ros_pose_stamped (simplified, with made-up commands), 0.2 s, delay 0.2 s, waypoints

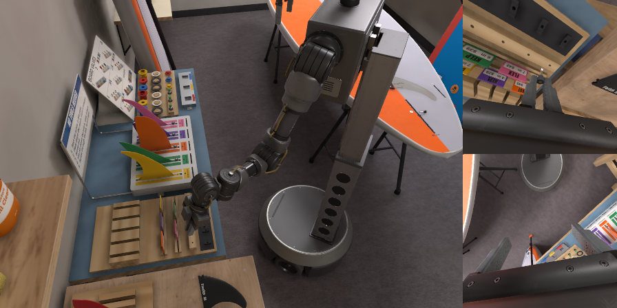R 302 -95 507, 0 0 -100, 0 100 0, 110. L 291 702 83, 21 29 -94, -81 59 0, 13. Base. Camera -126 1166 1105, 32 -60 -73, -89 -46 -1
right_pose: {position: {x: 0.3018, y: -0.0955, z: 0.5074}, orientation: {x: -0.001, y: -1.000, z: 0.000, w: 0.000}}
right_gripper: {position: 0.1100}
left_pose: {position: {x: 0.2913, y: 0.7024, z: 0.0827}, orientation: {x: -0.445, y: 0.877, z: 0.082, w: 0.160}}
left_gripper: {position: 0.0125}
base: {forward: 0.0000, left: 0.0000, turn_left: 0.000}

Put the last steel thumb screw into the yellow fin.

right_pose: {position: {x: 0.3021, y: -0.0965, z: 0.5074}, orientation: {x: -0.001, y: -1.000, z: -0.001, w: 0.000}}
left_pose: {position: {x: 0.3255, y: 0.6701, z: 0.0820}, orientation: {x: -0.445, y: 0.877, z: 0.081, w: 0.160}}
left_gripper: {position: 0.0000}
base: {forward: -0.0001, left: 0.0000, turn_left: 0.000}
